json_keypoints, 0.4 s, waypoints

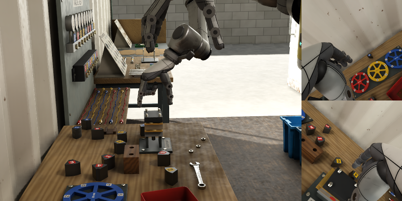R 543 -221 1007, 0 0 -100, 99 12 0, 60, tips 10 -1 134, 17 102 137, 6 47 81, -11 43 71. L 500 343 1265, 0 0 -100, -100 0 0, 104, tips 9 10 133, 25 -112 135, 6 -113 135, -11 -113 131. Base. Camera 570 1071 1349, -1 -97 -25, -100 2 -2
{"right": {"points": [543.9, -220.3, 1126.8, 503.9, -225.5, 1007.0, 582.9, -215.9, 1006.6], "thumb": [10.1, -1.2, 134.2], "index": [16.6, 101.7, 136.7], "middle": [6.5, 47.4, 80.7], "ring": [-10.9, 43.2, 71.3]}, "left": {"points": [499.8, 342.9, 1385.1, 437.7, 342.8, 1265.2, 561.4, 343.0, 1264.9], "thumb": [8.8, 9.9, 133.1], "index": [24.9, -112.5, 134.8], "middle": [6.5, -112.6, 135.3], "ring": [-11.4, -113.1, 131.3]}, "base": [0.0, 0.0, 0.000]}

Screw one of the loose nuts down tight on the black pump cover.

{"right": {"points": [518.0, -227.6, 1124.7, 492.1, -242.5, 1004.8, 542.5, -213.0, 1004.5], "thumb": [13.2, 15.3, 126.4], "index": [15.7, 88.8, 130.0], "middle": [6.5, 47.3, 80.6], "ring": [-10.8, 43.2, 71.2]}, "left": {"points": [499.3, 342.3, 1385.5, 437.2, 342.4, 1265.6, 560.9, 342.5, 1265.4]}, "base": [0.0, 0.1, 0.000]}
